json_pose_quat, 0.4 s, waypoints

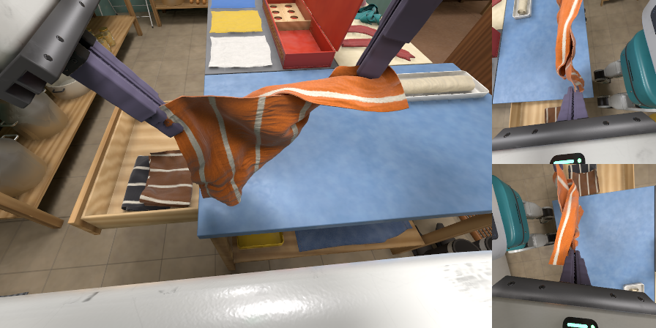R 353 -170 1122, 3 12 -99, 96 -29 0, 2. L 344 77 1057, 6 -46 -88, -100 -7 -4, 2. Base. Head -5 56. Camera 141 -6 1249, 56 -5 -83, -9 -100 0
{"right": {"position": [0.353, -0.170, 1.122], "rotation": [0.040, -0.800, -0.596, -0.050], "gripper": 0.002}, "left": {"position": [0.344, 0.077, 1.057], "rotation": [0.152, 0.706, -0.666, 0.188], "gripper": 0.002}, "base": [0.000, 0.000, 0.000], "head": [-0.087, 0.977]}

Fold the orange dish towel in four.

{"right": {"position": [0.342, -0.173, 1.111], "rotation": [0.042, -0.754, -0.653, -0.049], "gripper": 0.000}, "left": {"position": [0.337, 0.091, 1.079], "rotation": [0.120, 0.703, -0.685, 0.147]}}
